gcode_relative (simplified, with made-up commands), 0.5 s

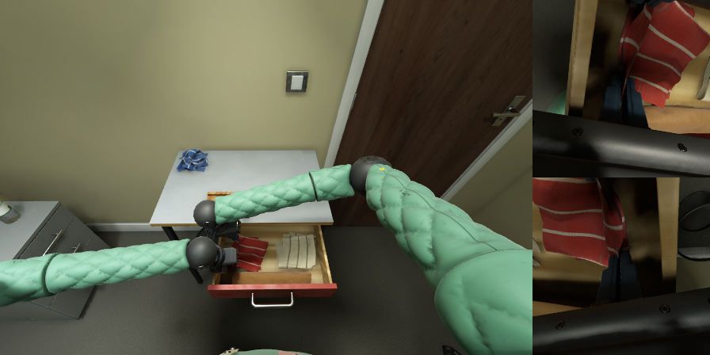R 564 124 737, 12 -31 -94, 0 95 -31, 2. L 471 124 727, 26 -30 -92, 0 -95 31, 4. Base. Head 0 46. Camera 143 5 1516, 69 0 -72, 0 -100 0

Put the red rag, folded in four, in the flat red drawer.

T1 G91 G1 X-0.5 Y0.1 Z1.5 A1.6 B-0.2 C0.0 S15.1
T2 G91 G1 X-0.3 Y-0.3 Z0.7 A1.8 B0.2 C0.4 S21.2
